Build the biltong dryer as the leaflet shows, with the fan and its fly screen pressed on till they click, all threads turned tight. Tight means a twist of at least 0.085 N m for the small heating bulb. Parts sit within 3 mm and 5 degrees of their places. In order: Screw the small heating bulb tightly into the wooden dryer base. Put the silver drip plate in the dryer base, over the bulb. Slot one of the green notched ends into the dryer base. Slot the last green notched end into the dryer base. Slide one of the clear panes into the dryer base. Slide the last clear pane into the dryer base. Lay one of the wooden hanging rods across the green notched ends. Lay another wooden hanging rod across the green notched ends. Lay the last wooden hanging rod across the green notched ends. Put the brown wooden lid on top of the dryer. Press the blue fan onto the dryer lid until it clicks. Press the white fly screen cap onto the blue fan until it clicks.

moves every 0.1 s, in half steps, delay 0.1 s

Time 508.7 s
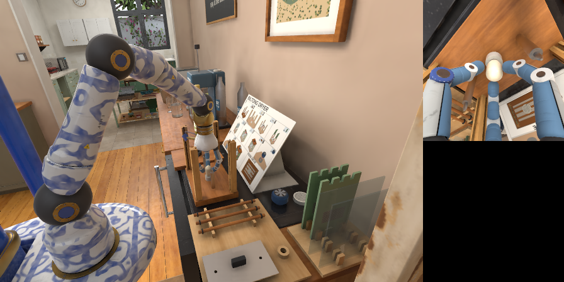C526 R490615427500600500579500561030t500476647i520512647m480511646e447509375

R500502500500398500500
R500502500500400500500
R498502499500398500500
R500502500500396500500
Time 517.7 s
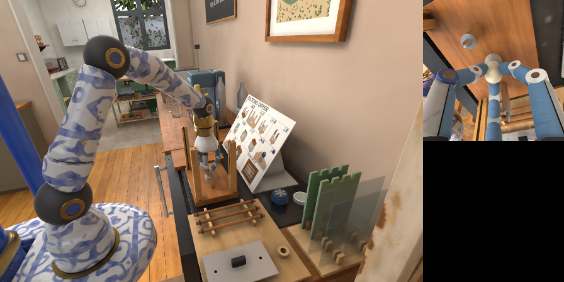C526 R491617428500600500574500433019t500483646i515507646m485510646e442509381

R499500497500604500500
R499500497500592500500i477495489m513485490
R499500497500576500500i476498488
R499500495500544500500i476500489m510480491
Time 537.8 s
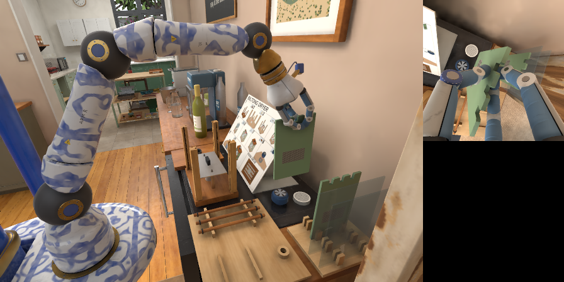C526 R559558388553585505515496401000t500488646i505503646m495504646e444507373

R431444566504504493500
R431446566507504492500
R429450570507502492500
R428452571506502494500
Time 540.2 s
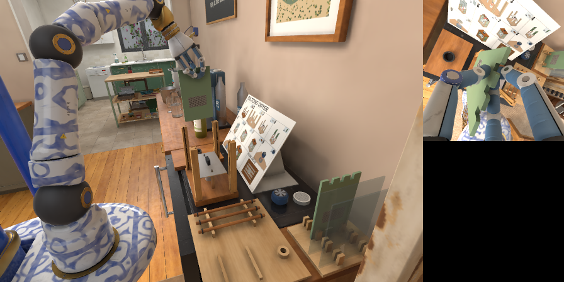C526 R489531451549587510525497403000t500488646i505503646m495504646e417503381

R501514503492506502500
R502508501
hold
hold
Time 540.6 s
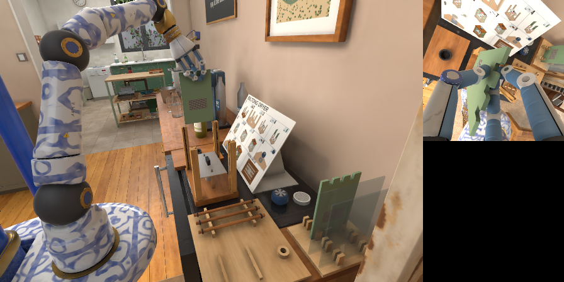C526 R489534452548588504521493402000t500488646i505503646m495504646e417505385

hold
hold
hold
hold
R498508499
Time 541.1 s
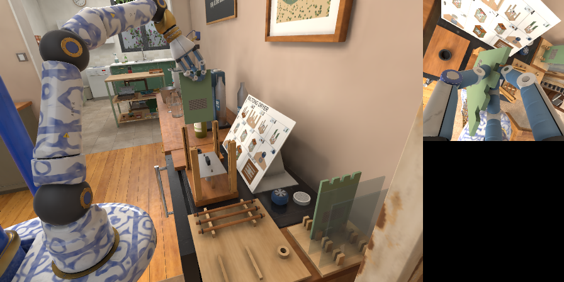C526 R489534452548588504521493402000t500488646i505503646m495504646e417505385

R498514499498500499500
R499516497
R501516498
hold
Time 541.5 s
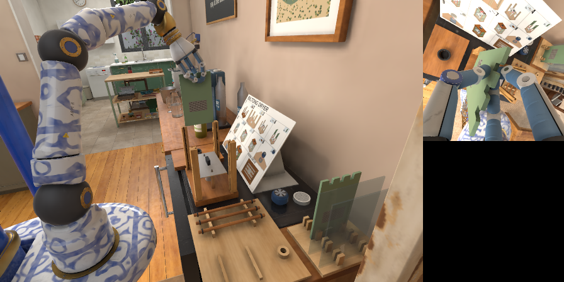C526 R489536452548588503521492402000t500488646i505503646m495504646e417505384

hold
R498502499
hold
R500506500
R500524500
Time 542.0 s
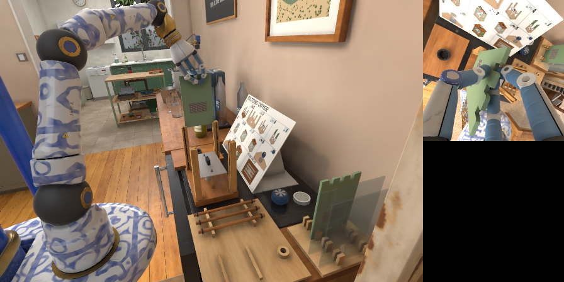C526 R489537452548588503521492402000t500488646i505503646m495504646e417505384

R498544499
R498562499
R500574500
R500586500
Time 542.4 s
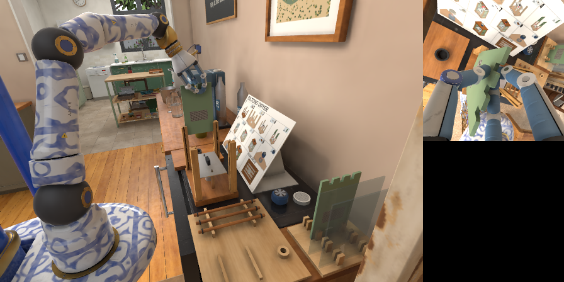C526 R489547452548588503521492402000t500488646i505503646m495504646e415504383

R500590500
R500592500
R500590500
R498584499
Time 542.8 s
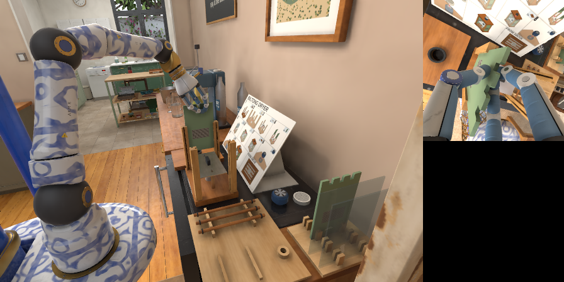C526 R489567452548587503521492402000t500488646i505503646m495504646e414504383

R498576499
R501562498
R500546500
R500532500
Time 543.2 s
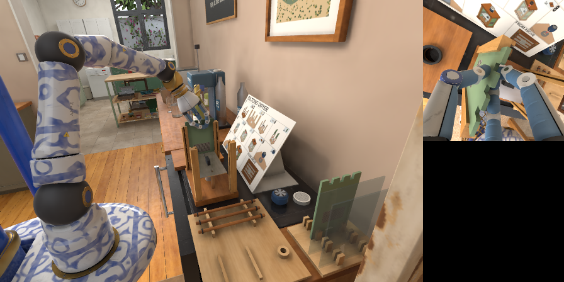C526 R489582452548587503521492402000t500488646i505503646m495504646e414506386

R500526500
R500516500
Rt500524485
hold
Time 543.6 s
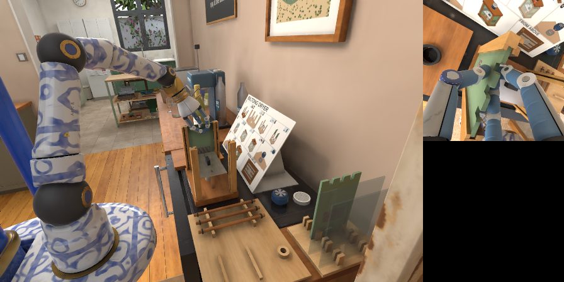C526 R489585452548587503521492402000t500488645i505503646m495504645e414506388

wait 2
Rt500513494i483490489m516490489
R500504500t500501500i499500500m501500500
Rt500499500i501500500m499500500
Rt500499499i501500499m499500499
Rt500498499i501500499m499500499
Rt500498499i501500499m498500499
R500500500t500494500i508504500m492504500
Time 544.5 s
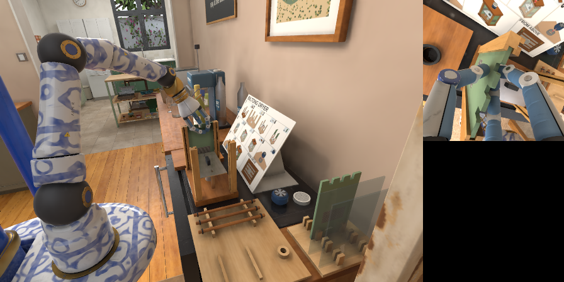C526 R489586452548588503521492402006t500485646i507505647m493505646e414506388

Rt500494501i509504500m491504501
Rt500497501
Rt500501501
Rt500503500m499500500
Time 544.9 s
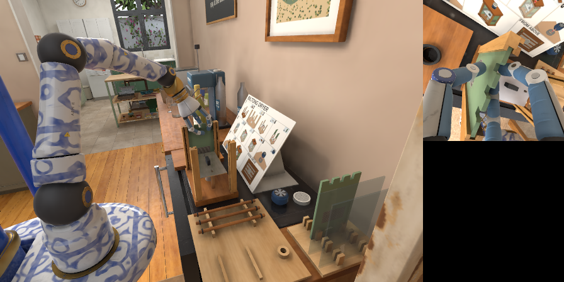C526 R489585452548588503521492402020t500479646i514508646m486509646e414506388

Rt500502500
hold
R500490500
R501466498
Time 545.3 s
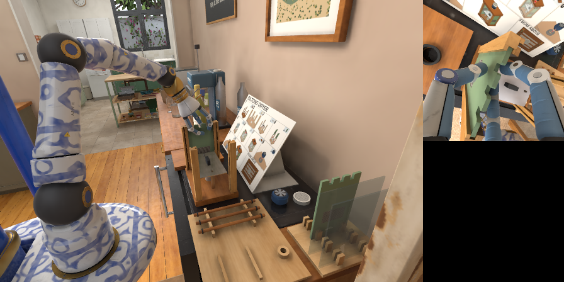C526 R489585452548588503521492402021t500482646i516509646m484509647e414506388

R503448495
R509448489
R525456477503502499500
R548462458508504498500
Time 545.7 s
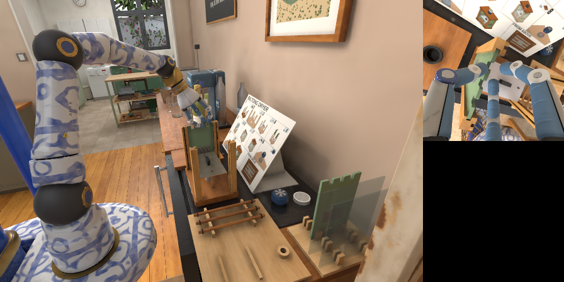C526 R490576451548588503521492402021t500482646i516509646m484509647e414505384

R566464439510504499500
R577466429510504499500
R580472424510504499500
R578480423508502498500
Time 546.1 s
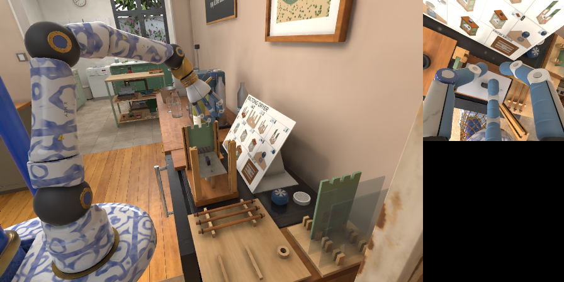C526 R503567439549587508518499402021t500482646i516509646m484509647e418501375

R578488418504502498500
R575496419501502498500
R576504417501502498500
R574512414499502497500
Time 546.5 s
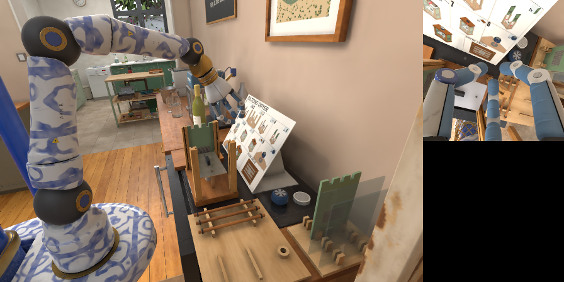C526 R519564423550586511517503401021t500482646i516509646m484509647e423500370

R571518414495500497500
R572520417493500496500e530510513
R573518415492500498500
R573516415492500498500
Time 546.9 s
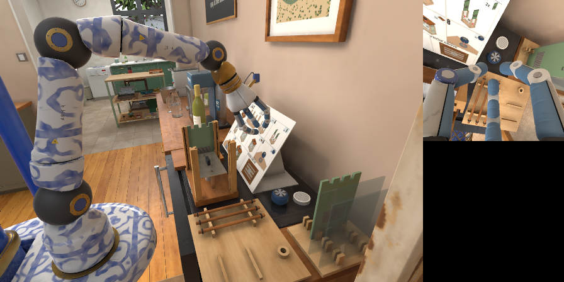C526 R535567404551586508516500401021t500482646i516509646m484509647e429501370

R575512416492500498500
R574510418492500498500
R574512418491498499500
R572514417491498499500
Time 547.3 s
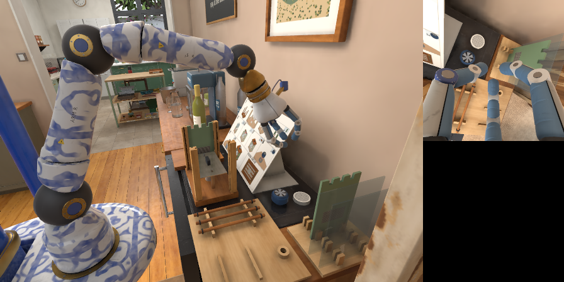C526 R552569386552585503516494401021t500482646i516509646m484509647e440505372

R571516419492500498500
R567514421492500498500
R559514431493498500500
R546514446494498499500
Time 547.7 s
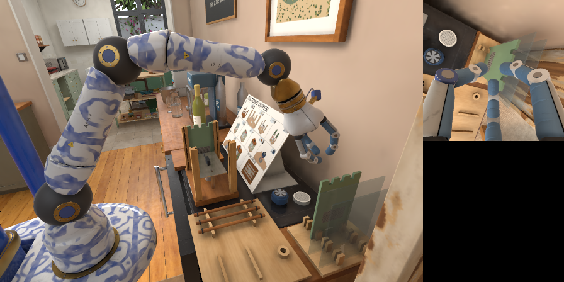C526 R566572370552585499517489402021t500482646i516509646m484509647e454512371

R529510466497500498500
R512504484
hold
hold
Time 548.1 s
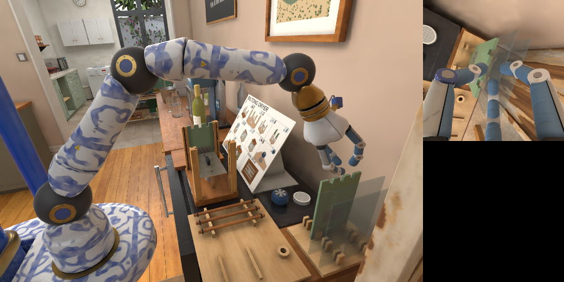C526 R574574360552586496518485403021t500482646i516509646m484509647e462516368

hold
hold
R515512502
R531522502
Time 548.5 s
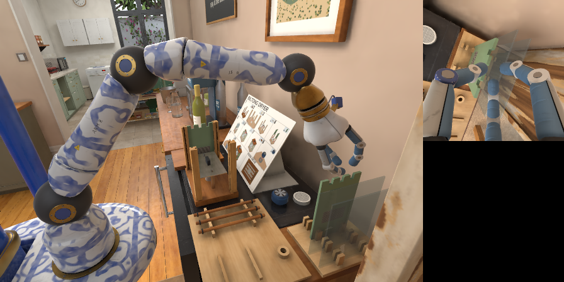C526 R575574360552585496518485403021t500482646i516509646m484509647e461515368

R530532504
R518538501
R506540501
R500544500t500502500i498499500m502499500
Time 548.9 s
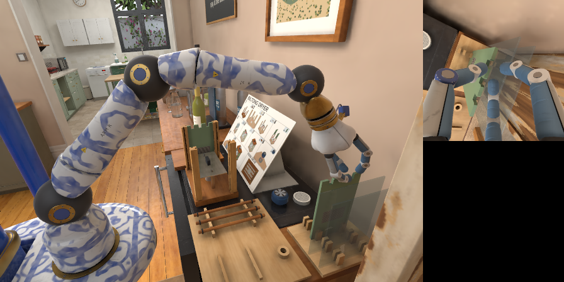C526 R580580360552585496518485403021t500482646i516509646m484509647e467520369

R500542500t500505500i496498500m504498500
R500534500m504498500
R500522500t500505500i496498500m504498500
Rt500505500i496498500m504497500
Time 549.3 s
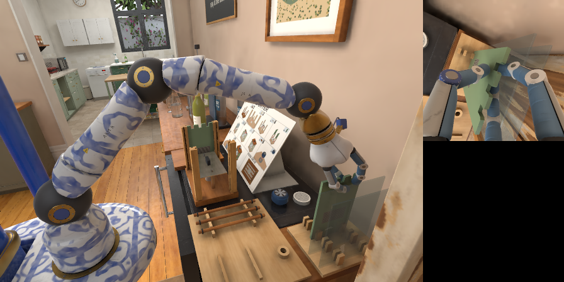C526 R580588360552585496517485403013t500486646i513508646m487507647e468522369

Rt500499500i496497500m504497500
Rt500499500i496497500m505497500
Ri495496499m506496499
Ri495497499m506496499
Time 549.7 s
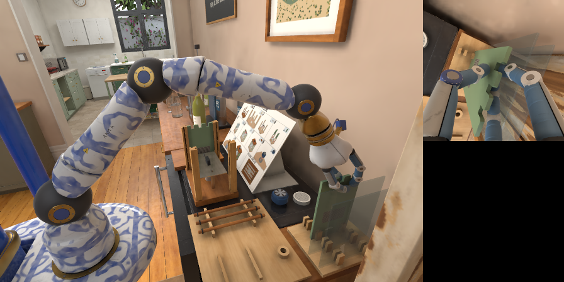C526 R580589360552585496518485403008t500486647i509506647m491506647e468522369

Ri495497499
Rt500507497i494496496m507495495
Rt500517492i482489487m519489486
Rt500525485i473484476m528483475
Rt500527483i471482473m530482472
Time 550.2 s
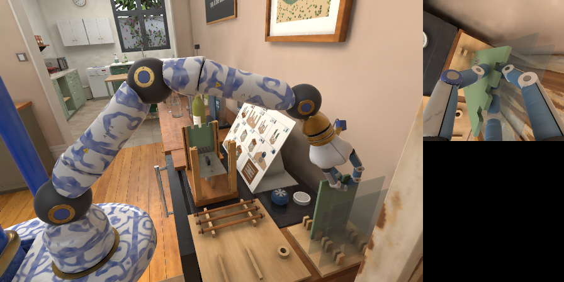C526 R580589361552585496518485403002t500487647i506504646m495504647e468522369

Ri471482473
R498498499
R498488499
R500474500
R501458498507498504500
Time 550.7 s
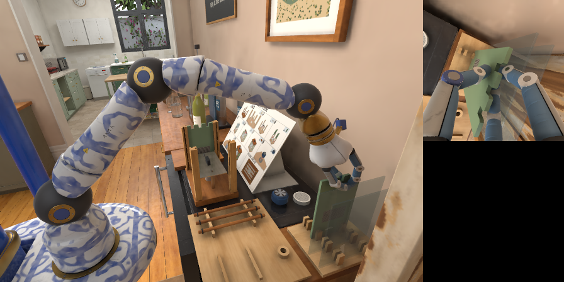C526 R580587360552585496518485403001t500488646i505504646m495504646e468521369

R498446499511498509500
R485450503509500508500
R467458513
R444458528500500500500i471483474
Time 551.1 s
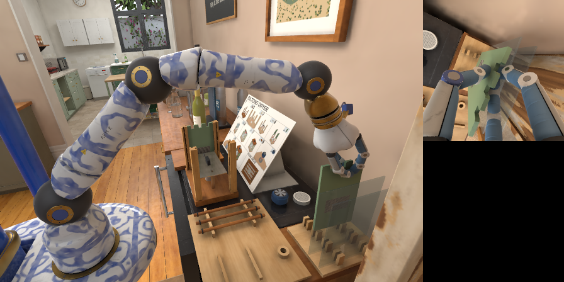C526 R579577361548588502519492402000t500488646i505504645m495504646e468520366

R425454537497500498500
R415452543
R413452542496500500500
R413452542496500500500
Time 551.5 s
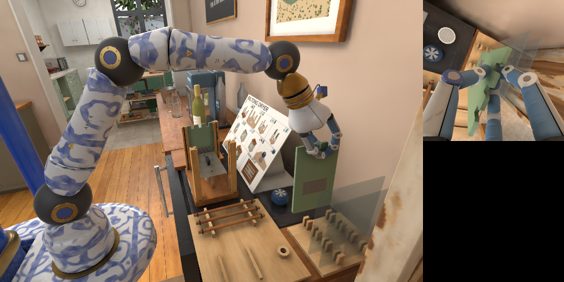C526 R564567368550587501519490402000t500488646i505504645m495504646e452510368

R412450543496500500500
R414450544495498501500
R414450544
R414452544497500501500
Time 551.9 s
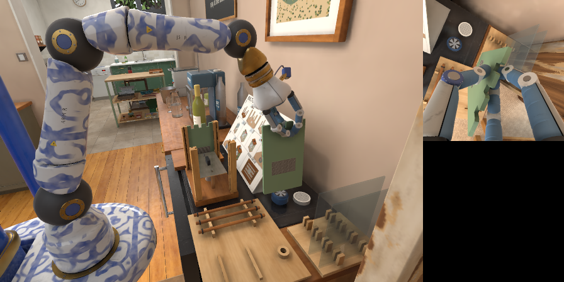C526 R545556377550586499520487403000t500488646i505504645m495504646e434501365

R412452543
R414452544
R414452547501500503500
R415454550504500505500
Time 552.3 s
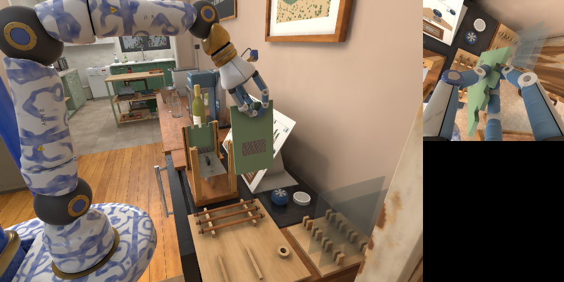C526 R527546386551586498520486403000t500488646i505504645m495504646e421497354

R419458550507500504500
R430462547505500503500
R439466541505500503500
R452476534505500503500
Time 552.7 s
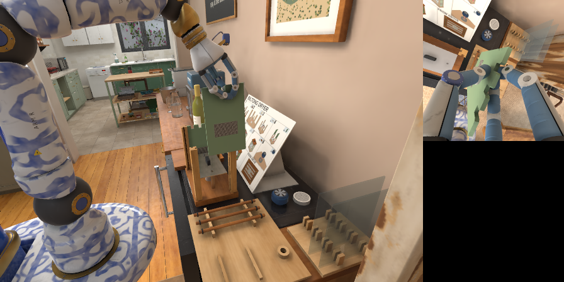C526 R510536397549587501521489403000t500488646i505504645m495504646e417497346

R464482525505500503500
R482492515
hold
hold
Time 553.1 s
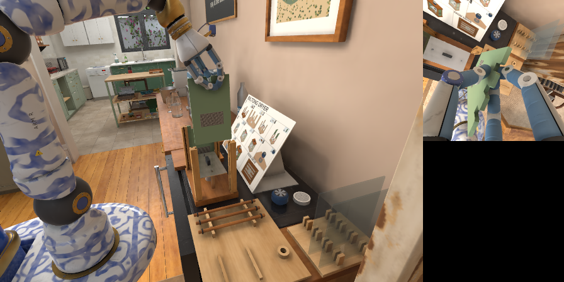C526 R502532402548587504521493402000t500488646i505504645m495504646e416497345

R498502499
hold
hold
hold
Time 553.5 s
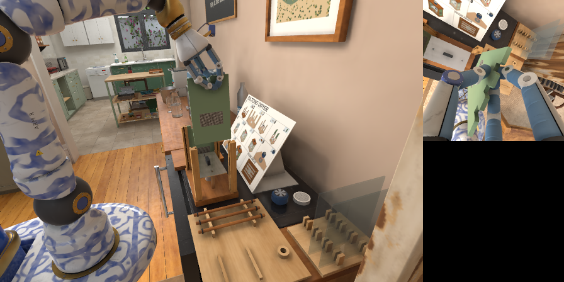C526 R502532403548588504521493402000t500488646i505504645m495504646e416497345

R502512504503496502500
R503520506505494503500
R502514504
hold
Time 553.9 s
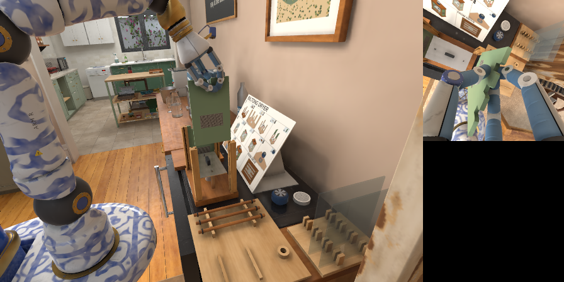C526 R502534403547588507523495403000t500488646i505504645m495504646e416497345

hold
hold
hold
hold
hold
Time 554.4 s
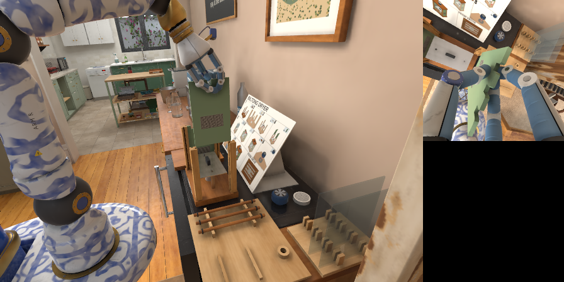C526 R502534404547588507523495403000t500488646i505504645m495504646e416497345

R500510500502500501500
R498516499
R498516499
R500514500
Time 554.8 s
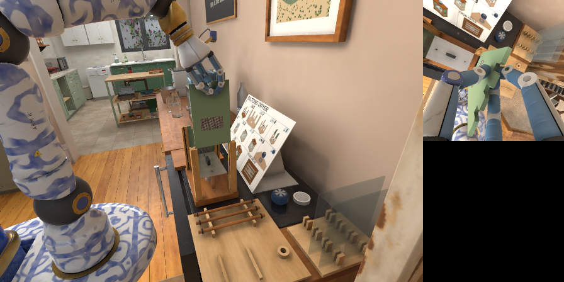C526 R502536403546588508523496403000t500488646i505504645m495504646e415497344

R500512500
hold
hold
hold
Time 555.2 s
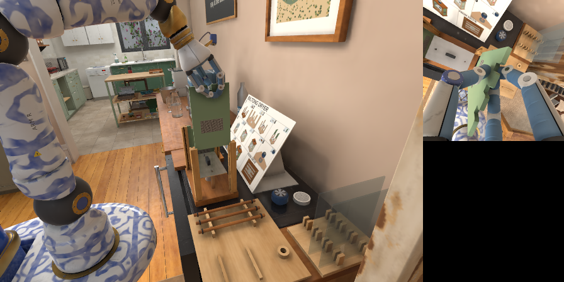C526 R502538404546588508523496403000t500488646i505504645m495504646e415497344

R500522500
R501544498
R501564498
R500576500e502500489
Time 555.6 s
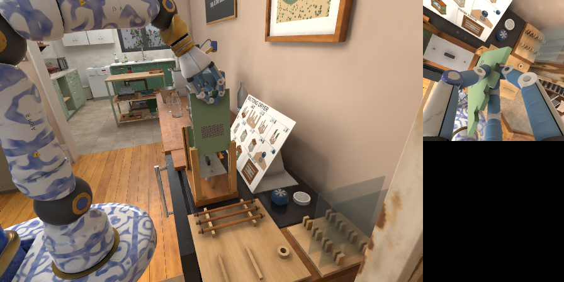C526 R502544403546588508523496403000t500488646i505504645m495504646e415497343

R500586500
R500590500
R500590500
R500592500
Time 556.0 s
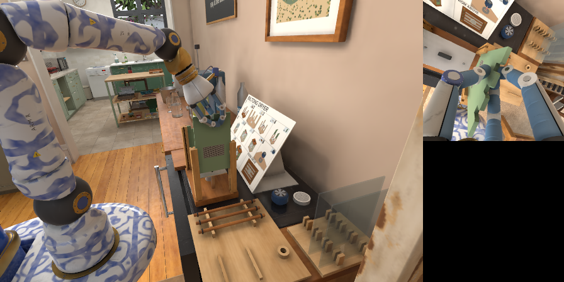C526 R502562404546588508523496403000t500488646i505504645m495504646e415497343

R501588498
R500578500
R500562500
R500546500
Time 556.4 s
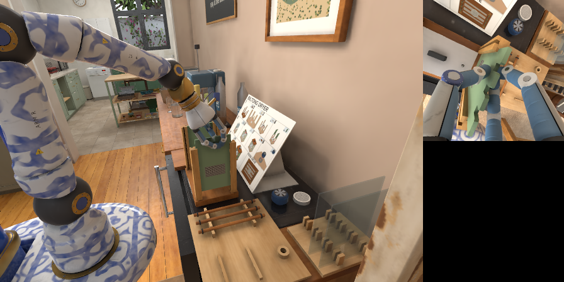C526 R502580403546588508523496403000t500488646i505504645m495504646e417497347

R500534500
R502526501
R501516498
hold
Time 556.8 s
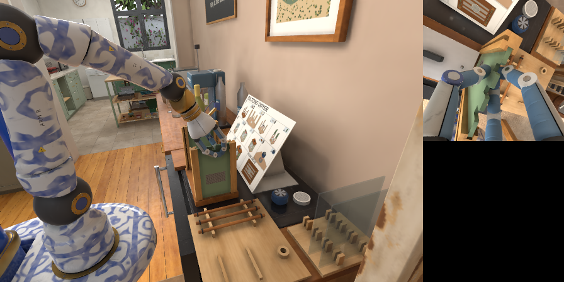C526 R502586403546588508523496403000t500488646i505504645m496504646e418497351

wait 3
R502506501t500513493i484490489m516490488
R502504501t500501500i499500500m501500500
Rt500499500i501500500m499500500
Rt500499500i501500500m499500500
Rt500498499i501500499m499500499
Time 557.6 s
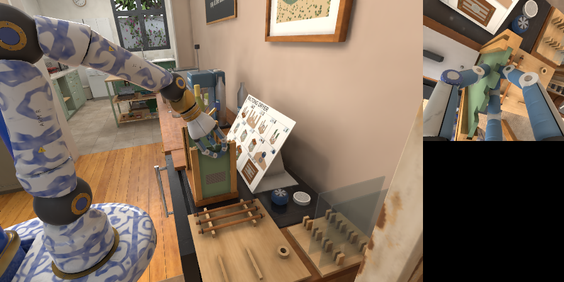C526 R502586403546588508523496403005t500486647i507505646m494505647e418497351

Rt500498499i502501499m499501499
Rt500494500i507503500m492504500
Rt500494500m492504500
Rt500497500i506503501
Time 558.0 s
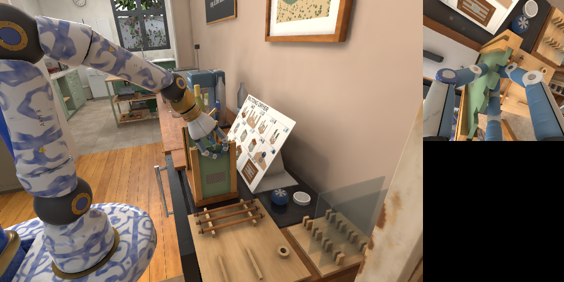C526 R502586403546588508523496403014t500481646i511507646m490507646e418497351

R500496500t500501500m496501500
R500474500
R501454498
R506448494t500502499i497498499m503498499
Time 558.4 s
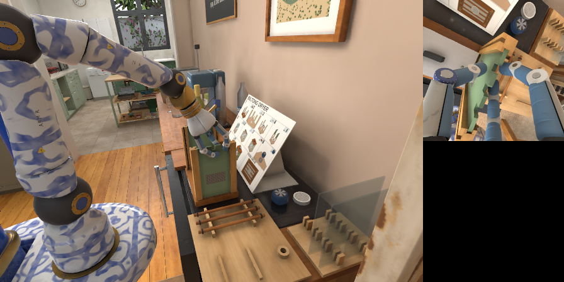C526 R502582404546588508523496403021t500481646i515509647m484509646e417497350

R516452489501500498500t500506497i491495495m509495496
R540460472501502494500t500502500i497498499m502499500
R563464456501502491500t500499501i503502501m497502501
R579470444499502490500t500497502i506503503m495503502
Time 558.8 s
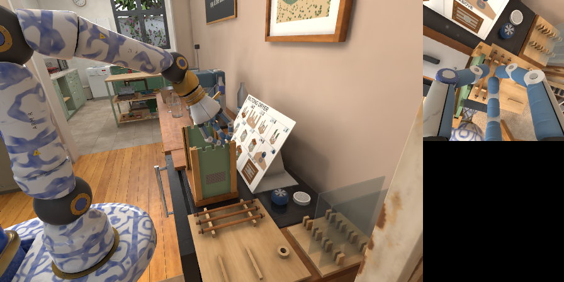C526 R508572399549587508523496403011t500484645i510506644m489507645e416497346

R585476439500502488500
R586488437500502488500
R588496433498502487500
R588508433496502486500
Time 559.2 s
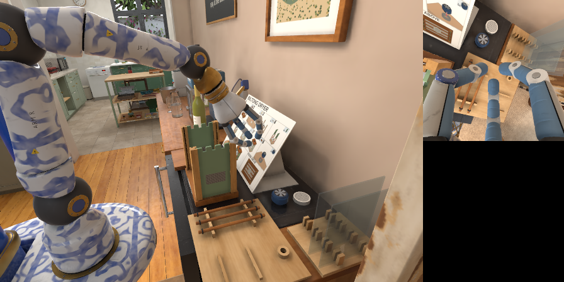C526 R527567386555583508521495402019t500482647i515509647m485509646e419497350

R589516432496504486500
R588518433498504487500e545512550
R588516433498502487500
R588516433498502487500
